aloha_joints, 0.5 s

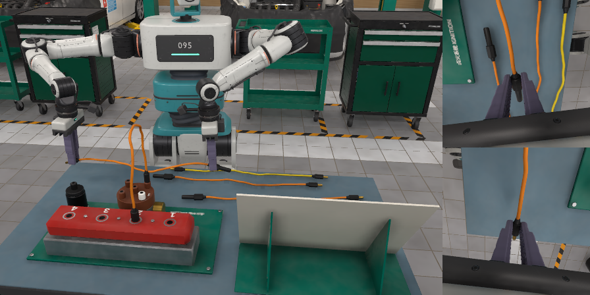R joints 87 77 -99 117 -98 82 -41, 372 -377 90, -1 -6 -100, 99 -14 0, 15. L joints 108 22 -122 103 -79 66 -15, 427 103 100, 0 5 -100, -100 -2 0, 19. Torso joints 386. Base. Camera 1578 148 759, -89 -1 -46, -1 100 -1
[1.884, 0.389, -2.122, 1.806, -1.378, 1.146, -0.262, 0.15, 1.520, 1.349, -1.726, 2.048, -1.715, 1.440, -0.719, 0.11, 0.386, 0.000, 0.000, 0.000]

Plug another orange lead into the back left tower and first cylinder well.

[1.876, 0.739, -2.023, 1.887, -1.299, 0.983, -0.421, 0.00, 1.517, 1.506, -1.647, 2.006, -1.387, 1.269, -0.933, 0.00, 0.386, 0.000, 0.000, 0.000]
